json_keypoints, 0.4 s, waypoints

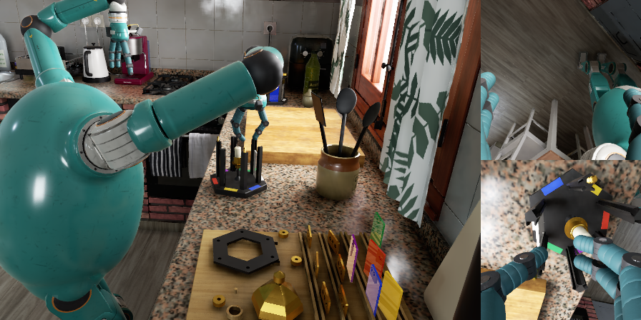R 483 -88 170, -5 3 -100, -94 33 5, 26, tips 0 -22 145, 12 21 146, -12 21 147. L 261 354 327, 0 0 -100, 0 -100 0, 126, tips 0 75 145, 12 -74 147, -12 -74 147. Base. Camera -215 -996 580, 54 74 -40, 81 -58 3
{"right": {"points": [488.5, -91.1, 289.8, 504.7, -95.6, 168.7, 461.3, -80.5, 171.1], "thumb": [0.0, -22.1, 145.4], "index": [11.5, 20.9, 146.1], "middle": [-11.5, 21.0, 146.6]}, "left": {"points": [260.5, 354.7, 446.7, 260.7, 281.4, 326.8, 260.5, 427.5, 326.6], "thumb": [0.0, 75.1, 145.4], "index": [11.5, -74.1, 146.5], "middle": [-11.5, -74.1, 146.5]}, "base": [0.0, 0.0, 0.000]}

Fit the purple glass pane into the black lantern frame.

{"right": {"points": [458.6, -79.1, 291.3, 477.4, -85.4, 170.6, 432.8, -69.4, 172.1], "thumb": [0.0, -22.9, 145.3], "index": [11.5, 22.2, 146.0], "middle": [-11.5, 22.0, 146.6]}, "left": {"points": [260.6, 354.7, 446.5, 260.8, 281.4, 326.7, 260.6, 427.5, 326.4]}, "base": [0.1, 0.0, 0.000]}
